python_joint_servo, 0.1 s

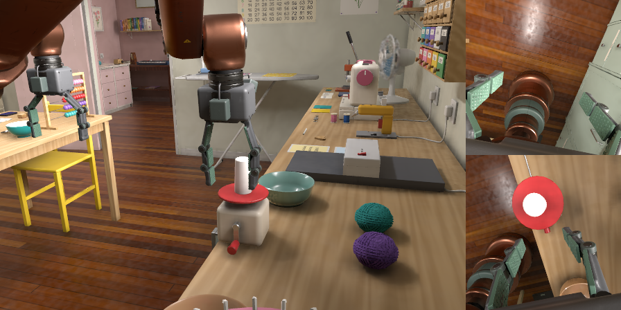R joints 30 126 -39 132 109 -58 27, 385 -520 166, 6 0 -100, -1 -100 0, 76. L joints 88 38 -64 114 93 -97 94, 510 -6 183, 0 0 -100, 0 -100 0, 138. Torso joints 357. Camera -303 -749 440, 91 30 -30, 30 -95 -3
right.servo_j([0.519, 2.198, -0.683, 2.295, 1.909, -1.018, 0.466])
right.gripper.move(0.076)
left.servo_j([1.544, 0.660, -1.113, 1.984, 1.629, -1.697, 1.636])
left.gripper.move(0.138)
torso.move(0.357)

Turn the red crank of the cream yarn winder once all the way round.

right.servo_j([0.458, 2.216, -0.796, 2.366, 1.783, -0.843, 0.507])
left.servo_j([1.544, 0.660, -1.113, 1.984, 1.628, -1.697, 1.636])
